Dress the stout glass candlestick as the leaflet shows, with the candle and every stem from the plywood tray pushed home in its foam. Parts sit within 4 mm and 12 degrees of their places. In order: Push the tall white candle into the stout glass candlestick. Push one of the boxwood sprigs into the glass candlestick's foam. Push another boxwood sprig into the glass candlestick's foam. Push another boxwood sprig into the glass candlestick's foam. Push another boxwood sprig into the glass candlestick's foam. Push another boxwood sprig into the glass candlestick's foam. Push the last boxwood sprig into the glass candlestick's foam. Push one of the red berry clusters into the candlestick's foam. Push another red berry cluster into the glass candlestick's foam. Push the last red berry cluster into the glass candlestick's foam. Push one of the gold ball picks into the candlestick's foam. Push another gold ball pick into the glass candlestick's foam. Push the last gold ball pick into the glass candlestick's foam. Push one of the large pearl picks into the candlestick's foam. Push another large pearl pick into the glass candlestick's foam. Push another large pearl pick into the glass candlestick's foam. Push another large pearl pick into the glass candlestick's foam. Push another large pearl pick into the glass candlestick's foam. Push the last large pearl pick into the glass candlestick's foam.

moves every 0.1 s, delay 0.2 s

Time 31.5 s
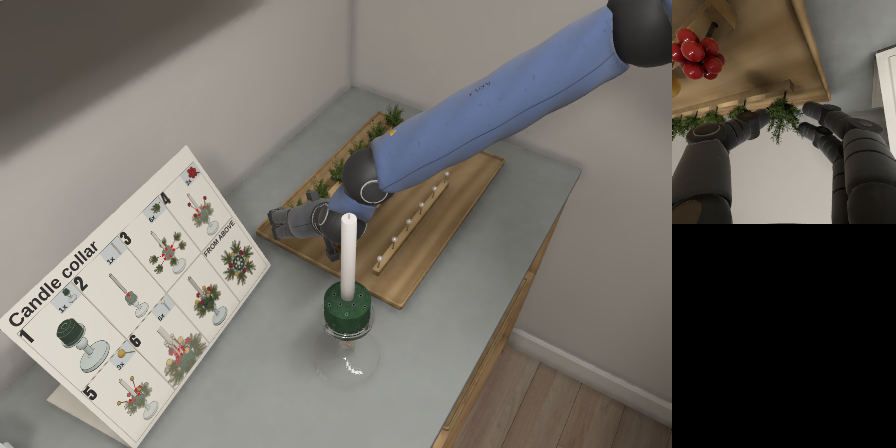C546 R483707450468564569410500457039t500470676i515533678m485530678e603582412

R500481499
R500486498
R499491498
R500495499
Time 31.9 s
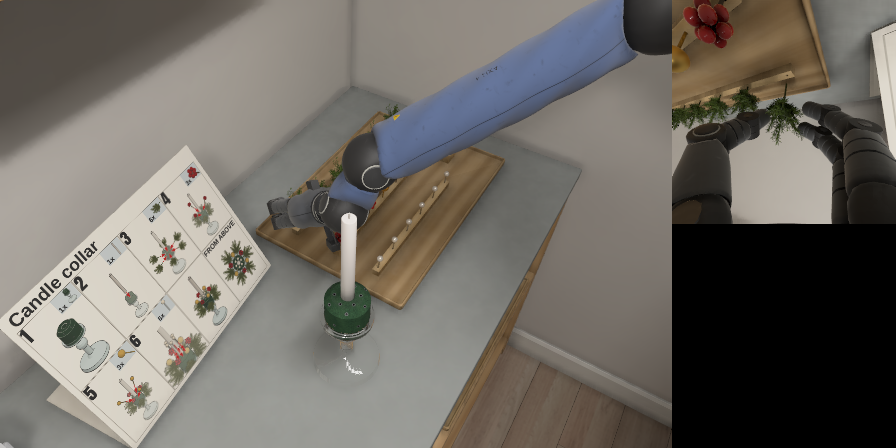C546 R484700450467564569410500457039t500470676i515533678m485530678e606578414

hold
hold
hold
R504491496499500501500
R509485493496499503500
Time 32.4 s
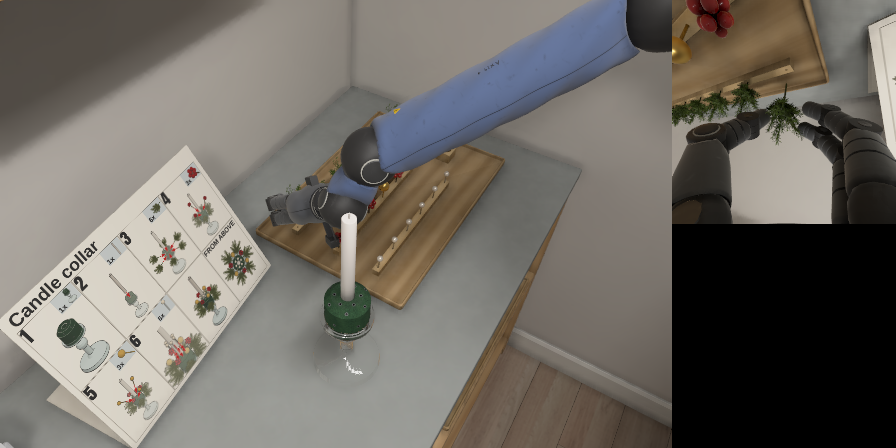C546 R483698450468564569409500457039t500470676i515533678m485530678e606578414

R517481488491499507500
R523480484486499511500e548485511
R528480481481498514500e561484510
R530482479477496517500e570485507
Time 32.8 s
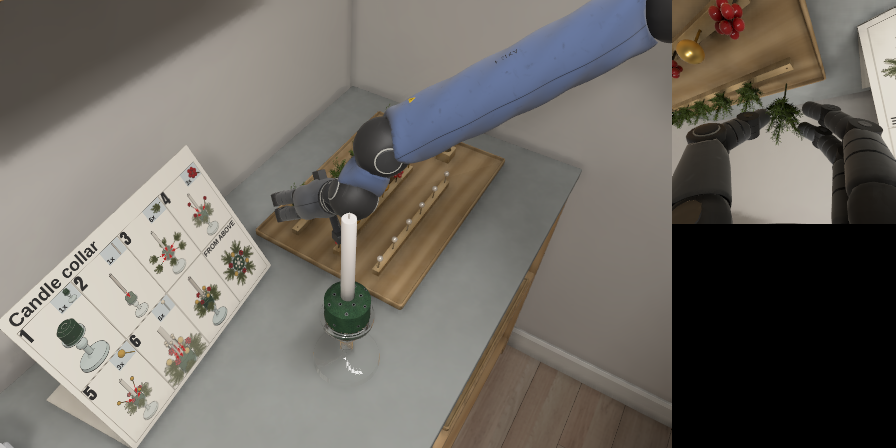C546 R487694447464567565410493457039t500470676i515533678m485530678e615575416

R530485478476495519500
R529487478476494520500
R528489478477493522500
R528491478478492523500
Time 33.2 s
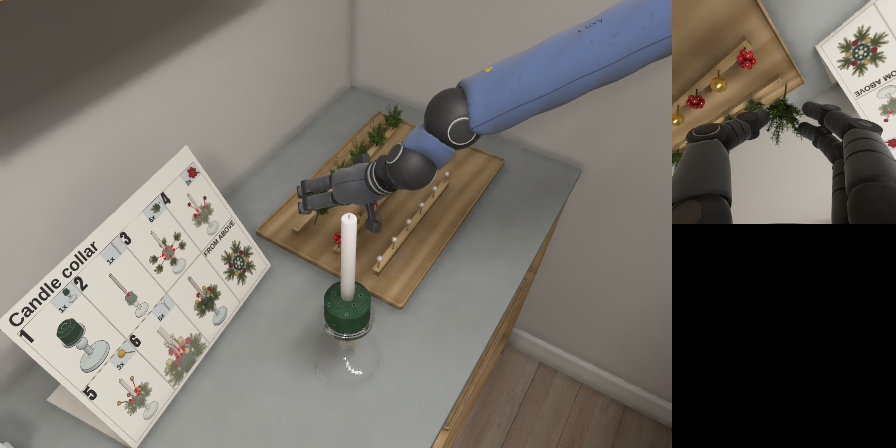C546 R498687438445573542417460462039t500470676i515533678m485530678e642568419

R529494478479491524500
R529495477480490525500
R529496475482490525500
R530498473484489525500e511514495
